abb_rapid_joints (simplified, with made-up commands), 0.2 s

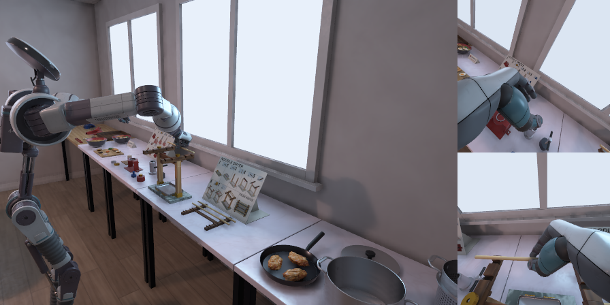R joints 119 42 -125 101 56 -25 109, 789 -74 1112, 7 59 -80, 99 -16 -3, 0, tips 22 44 153, 25 68 155, 9 56 78. L joints 72 97 -65 129 40 -36 126, 616 431 1231, 58 -58 -58, -70 -71 0, 47, tips 21 -24 153, 30 -91 155, 6 -91 154. Torso joints 549. Base. Camera -161 -1717 1577, 62 74 -26, 77 -63 3
T_ROB_R: MoveAbsJ [119.3,41.6,-125.0,101.1,56.2,-25.4,108.7], v10, fine, tool0;
T_ROB_R: g_MoveTo 0.0;
T_ROB_R: Set_thumb [22.0,44.4,152.7];
T_ROB_R: Set_index [25.2,68.3,155.1];
T_ROB_R: Set_middle [8.8,55.7,78.2];
T_ROB_L: MoveAbsJ [71.8,96.7,-65.3,128.5,40.3,-36.3,125.6], v10, fine, tool0;
T_ROB_L: g_MoveTo 46.5;
T_ROB_L: Set_thumb [21.0,-24.3,153.0];
T_ROB_L: Set_index [29.7,-90.9,154.6];
T_ROB_L: Set_middle [6.0,-91.5,154.4];
Set_torso [549.3];
Set_base [0.0,0.0,0.0];

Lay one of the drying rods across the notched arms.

T_ROB_R: MoveAbsJ [119.2,41.6,-125.0,101.2,56.0,-25.5,108.7], v10, fine, tool0;
T_ROB_R: Set_thumb [26.1,61.2,146.8];
T_ROB_R: Set_index [27.4,52.3,149.0];
T_ROB_R: Set_middle [8.8,55.7,78.1];
T_ROB_L: g_MoveTo 46.3;
T_ROB_L: Set_thumb [21.0,-24.4,153.0];
T_ROB_L: Set_middle [6.0,-91.4,154.3];
Set_base [-0.1,0.1,0.0];
